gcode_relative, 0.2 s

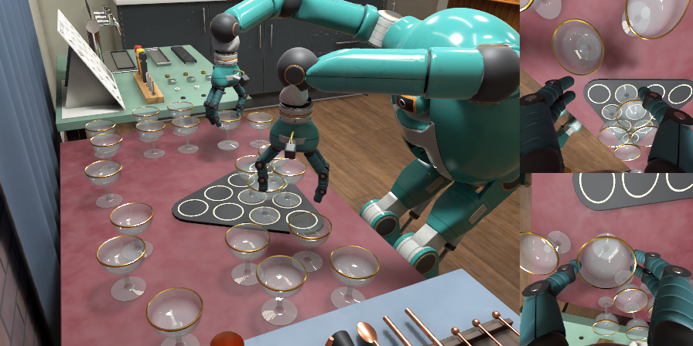R 632 -144 849, 0 1 -100, 89 46 0, 71, tips 0 -45 145, 12 43 146, -12 43 146. L 617 278 857, 0 0 -100, 86 -52 0, 92, tips 0 55 145, 12 -53 147, -12 -54 146. Base. Camera 908 927 1290, -29 -82 -49, -95 32 1

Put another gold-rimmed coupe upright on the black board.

T1 G91 G1 X1.0 Y43.7 Z6.3 A-0.1 B0.0 C-1.7 S56.1
T2 G91 G1 X-5.6 Y33.3 Z-0.9 A0.2 B0.4 C2.6 S92.6
